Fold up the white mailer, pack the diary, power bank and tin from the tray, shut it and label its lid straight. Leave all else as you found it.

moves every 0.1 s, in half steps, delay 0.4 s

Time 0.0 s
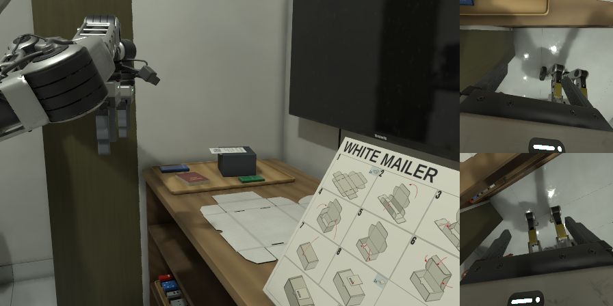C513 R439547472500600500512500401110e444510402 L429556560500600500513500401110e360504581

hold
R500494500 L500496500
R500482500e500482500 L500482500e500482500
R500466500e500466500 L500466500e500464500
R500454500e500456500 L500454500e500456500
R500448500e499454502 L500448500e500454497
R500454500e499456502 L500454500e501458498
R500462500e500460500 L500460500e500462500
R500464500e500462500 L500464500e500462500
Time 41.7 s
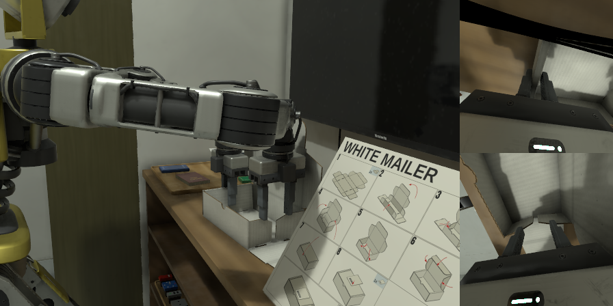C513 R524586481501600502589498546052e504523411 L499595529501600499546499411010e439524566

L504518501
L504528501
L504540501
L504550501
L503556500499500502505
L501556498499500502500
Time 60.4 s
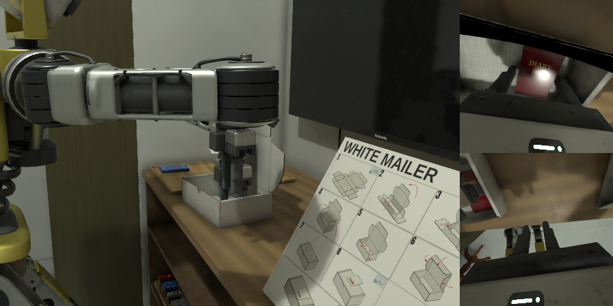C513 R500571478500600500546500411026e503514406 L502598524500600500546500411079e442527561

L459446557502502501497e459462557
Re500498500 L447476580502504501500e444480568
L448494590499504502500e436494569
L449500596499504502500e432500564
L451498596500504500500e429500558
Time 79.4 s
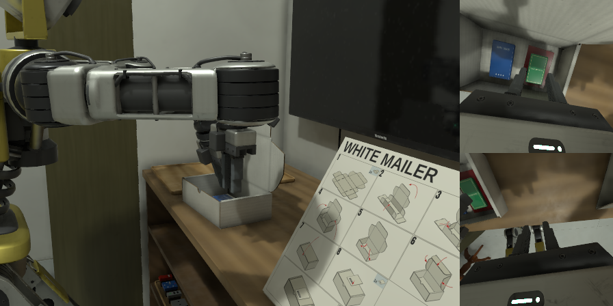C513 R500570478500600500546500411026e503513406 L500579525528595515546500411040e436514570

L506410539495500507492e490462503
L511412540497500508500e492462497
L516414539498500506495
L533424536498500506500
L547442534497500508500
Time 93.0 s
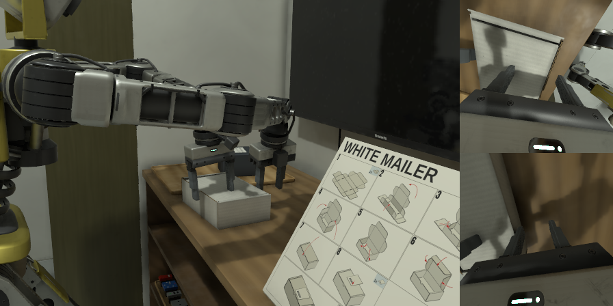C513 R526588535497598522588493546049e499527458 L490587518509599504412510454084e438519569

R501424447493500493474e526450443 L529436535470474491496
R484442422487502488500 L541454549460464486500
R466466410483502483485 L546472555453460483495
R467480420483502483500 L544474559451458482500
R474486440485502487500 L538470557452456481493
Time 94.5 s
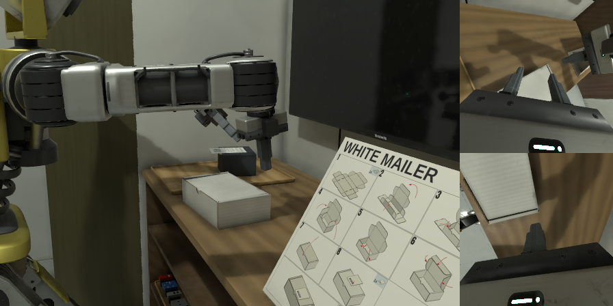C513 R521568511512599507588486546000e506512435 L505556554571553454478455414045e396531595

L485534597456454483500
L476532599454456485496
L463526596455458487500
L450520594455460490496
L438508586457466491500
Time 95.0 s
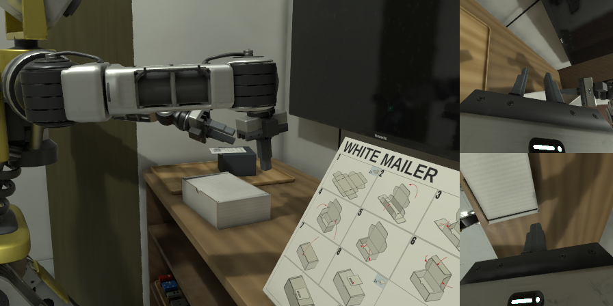C513 R521568511512599507588486546000e506513435 L503563578594522474501423436033e379544593

L431500579460472494497
L428494574462474495500
L428490569464476496500
L443492553471484496500
L462494536480488498500e473498490
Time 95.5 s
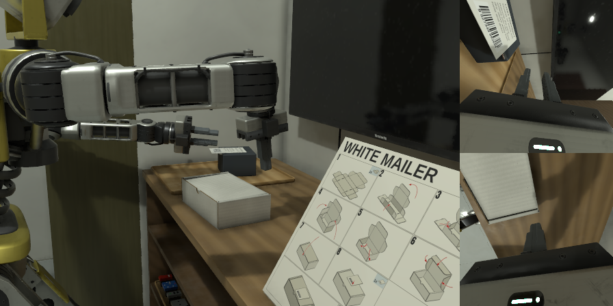C513 R521568511512599507588486546000e506513435 L488567604600509502509404475022e363555586

L480498520488492499500
L491498509
hold
L500502500500500500500
hold
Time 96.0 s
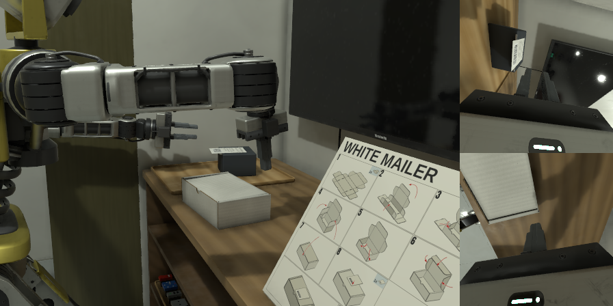C513 R521568511512599507588486546000e506513435 L474565617598508515508400501022e353554583

L500500500
L500502500
L504520501
L510542503
L514558505
L517562504
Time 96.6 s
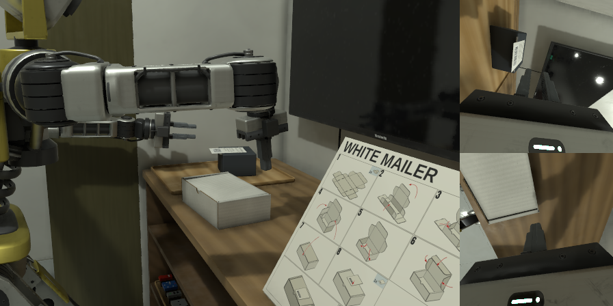C513 R521568511512599507588486546000e506513435 L474565617598508516508400501022e352554583

L527548504
L535530506
L537516507
L535508506
L534504504
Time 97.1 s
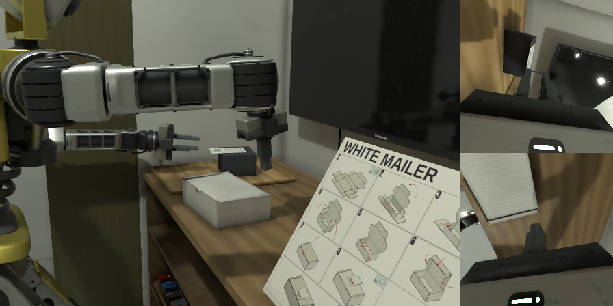C513 R521568511512599507588486546000e506513435 L477578618598508515508400501022e361566576

L531502505
L518502503
L504500501
hold
L500500500500500500478
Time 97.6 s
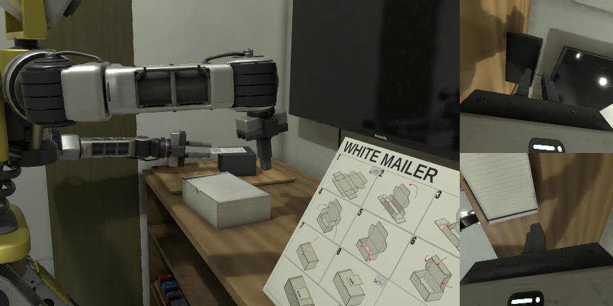C513 R521568511512599507588486546000e506513435 L487582620598508515508400501022e371568577

hold
hold
L500504500499500502500
hold
hold
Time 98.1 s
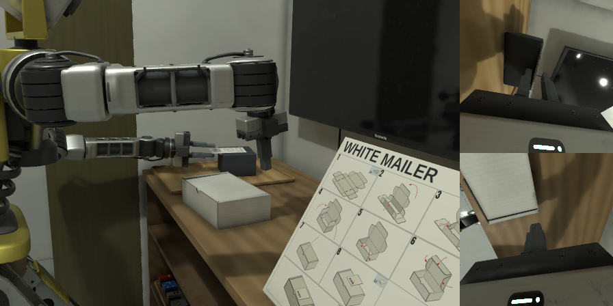C513 R521568511512599507588486546000e506513435 L489581620598508515508400501000e372568577

L503482502
L506460502
L510444503
L509444494
L509454467500496500500
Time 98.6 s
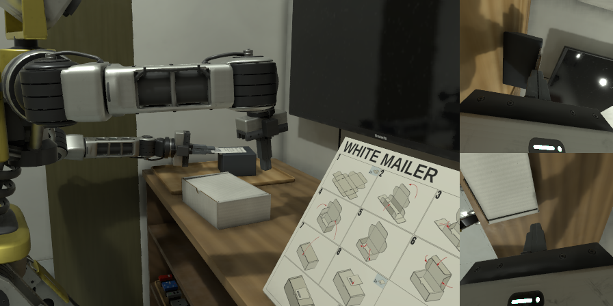C513 R521568511512599507588486546000e506513435 L489581620598509515508400501000e371567578

L507468436500494500500
L503484414500492500500e485448528
L499498401500490500500e497470515
L500506397500490500500
L499504398500490500500
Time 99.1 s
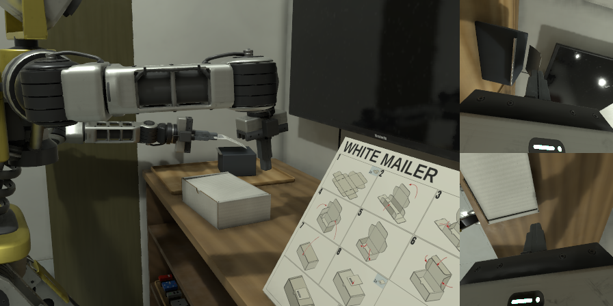C513 R521568511512599507588486546000e506513435 L491568615598509517509400502000e368553588

L500506397500490500500
L503502396500490500500
L503504396500490500500
L500504397500490500500
L500502397500490500500
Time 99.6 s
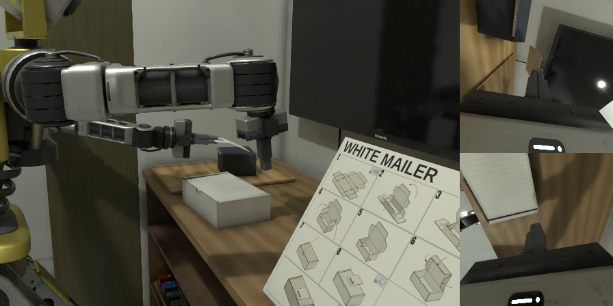C513 R521568511512599507588486546000e506513435 L491567587596509526509400503000e370552589

L500502397500490500500
L500504397500490500500
L502504398500490500500
L501504400500490500500e555550424
L500504404501490498500e551542421
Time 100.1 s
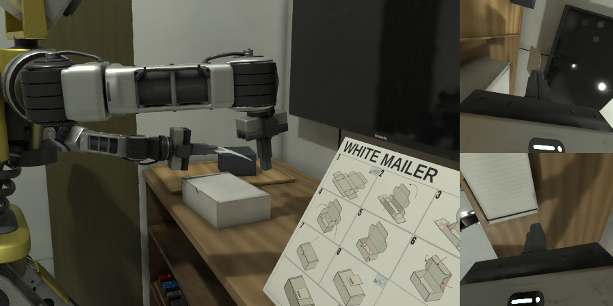C513 R521568511512599507588486546000e506513435 L491568558593509536508400503000e382567578

L499502418501492498500e541532429
L501502437500494500500
L502502467
L500502490
L500500500
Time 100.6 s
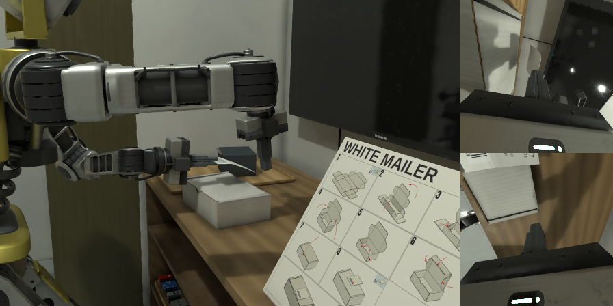C513 R521568511512599507588486546000e506513435 L491569531589508544508400504000e396580557

hold
R499500502498498499510 L500502500
R496504509498482499506 L498516499
R490508520496464499500 L497532498500502500500
R486512527494448498500e496496527 L495538497
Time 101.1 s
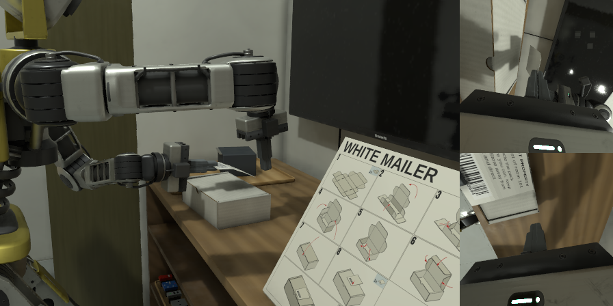C513 R521568511512599507588486546000e506513435 L491570525588509546508400504000e398582553

R480514532492436497511 L495534497
R480514535492432497500 L495530497
R480514535492432497515 L496526499
R480514535492432497500 L497516500
R480514535492430497520
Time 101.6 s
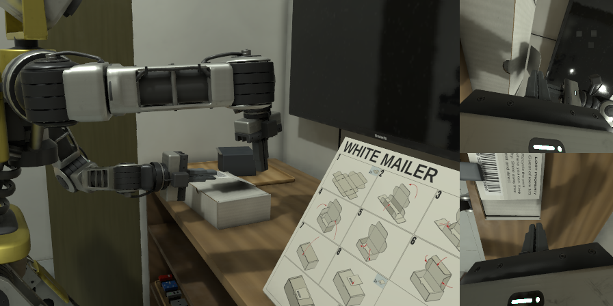C513 R518570516511599506564488576002e505513441 L490577524589508545508400504000e395583553

R481514533492430497500
R481516533492432497505e487502535 L500500500
R480518535492432497500e486502537
R481522533493436495500e486508534
R487534522495454497500
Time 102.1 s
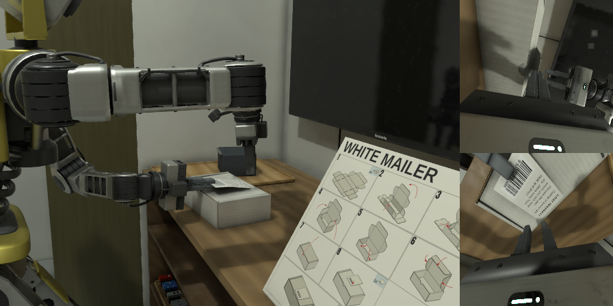C513 R512574526510599506503494600022e502515451 L490581524589509545508400504000e393583552

R493544513498476499500
R499540504500490500500
R500528500 L500500500500500500513
R500516500495500507500
R500518500492502514500 L497500498
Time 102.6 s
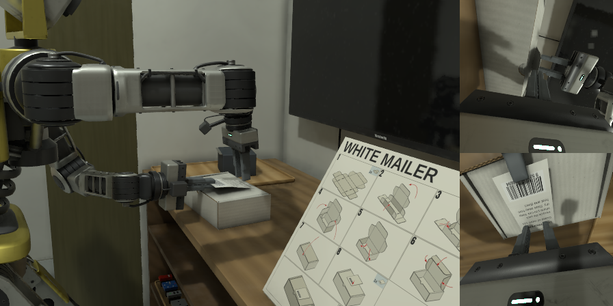C513 R508582533510599505456500590026e499519459 L490581524589509545508400504000e393583552

R500516500493500517500 L480500490
R500514500492500514500 L457498484500500500506e480504500
R501502498494502508500 L436490496
R498492496 L436480528500500500509
R476490485 L435474549
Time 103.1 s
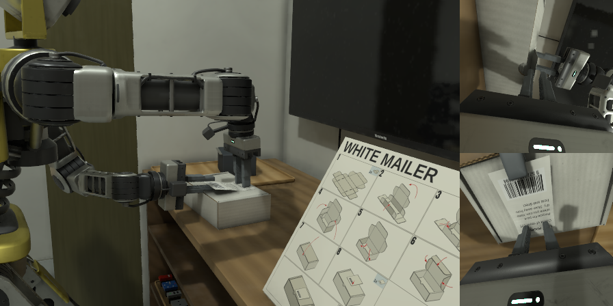C513 R508585533501600501455500589026e497521462 L488580523589508546508400503013e392583552

R456496479 L435468559500500500508
R467512484e510500480 L435470564e438458566
R489524495e502504494 L437470563500498500504e441450566
R500516500503500495500 L451476551
R501516498507500487500 L466484537
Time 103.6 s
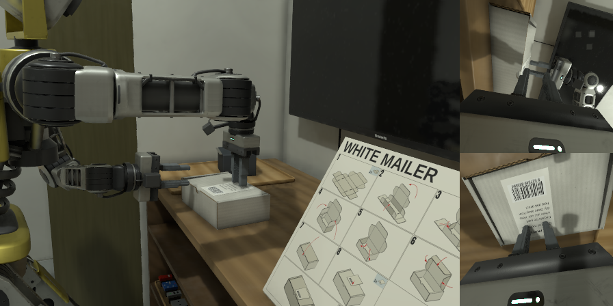C513 R503584531498600499455500589026e498521460 L470575531589509545508400504036e378580563

R501516498508500486500 L483492520
R501514498507500487500 L495496507
R500502500503500492500
R497492498
R475490487
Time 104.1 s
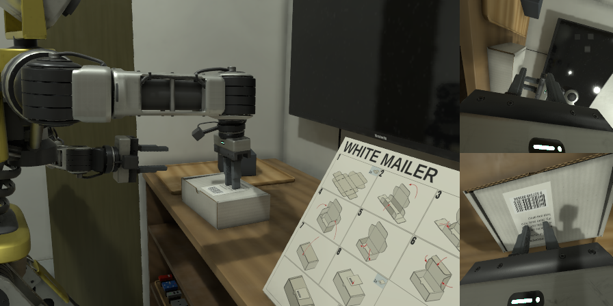C513 R502585530506600503455500589026e500520457 L458569543589509545508400504040e366569575

R457498477 L500500500
R468514482
R489524495499500502500
R500516500497500508500
R500516500492500514500
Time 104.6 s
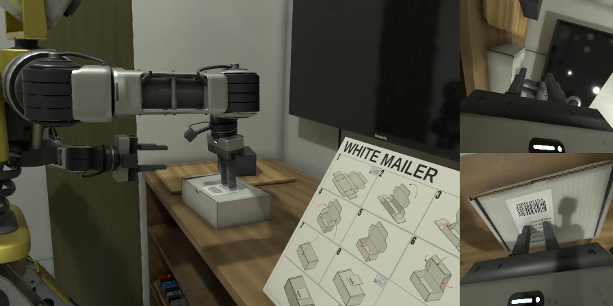C513 R497584527510599505455500589026e501519454 L458569543589509546508400504040e366569575

R500516500491500516500
R500512500491500516500
R500502500495500511500e496498512
R496490499
R474490489
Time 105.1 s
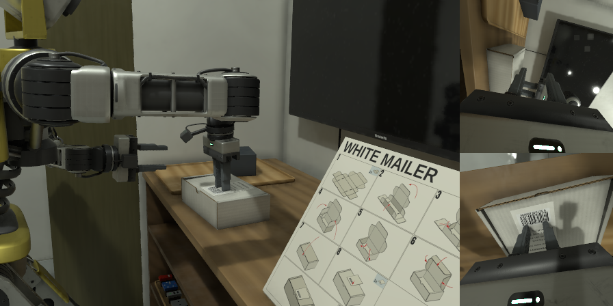C513 R496585527502600501455500589026e501521455 L458569543589509546508400504040e366569575

R458498480
R470514483
R489522495
R500516500502500494500
R500516500507500487500
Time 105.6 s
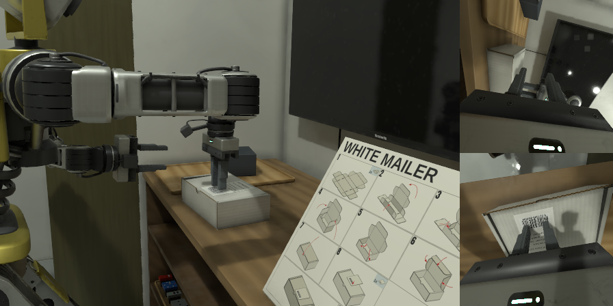C513 R490584524498600499455500589026e501520454 L458569543589509546508400504040e366569575

R500516500508500486500
R500514500507500487500
R500514500503500492500
hold
R500516500
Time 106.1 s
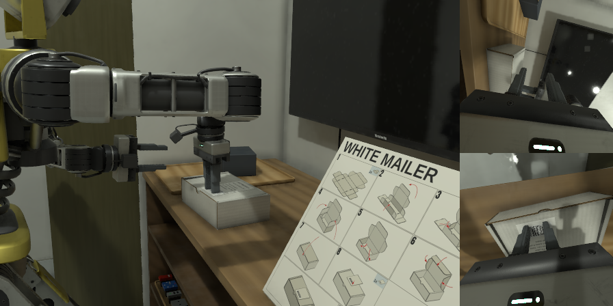C513 R489585524506600503455500590026e502520452 L458569543589509546508400504040e366569575

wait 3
L500502503
hold
hold
L502502501
hold
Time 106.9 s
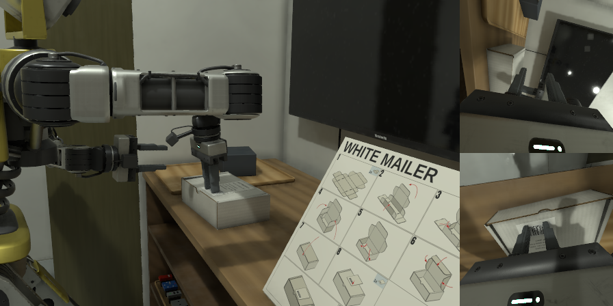C513 R489585524510599505456500590026e502519452 L458569543589509546508400504040e366569575

hold
R500488500
R499458494500498500506e505472493
R501432474e510456468
R503430448501500498510
R504448422
R504466405500500500507
R503474396499500502500
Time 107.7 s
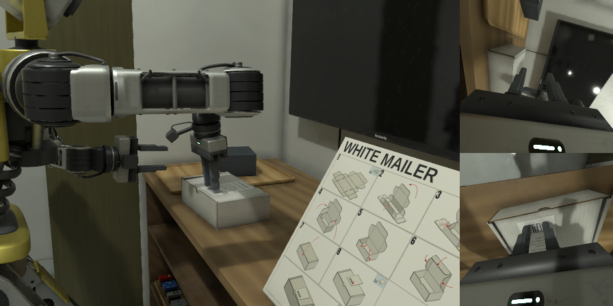C513 R489579522510599505455500589032e503514449 L458569543589509546508400504040e365568575

R502476401499500502504
R502482418
R503488438
R502492467
hold
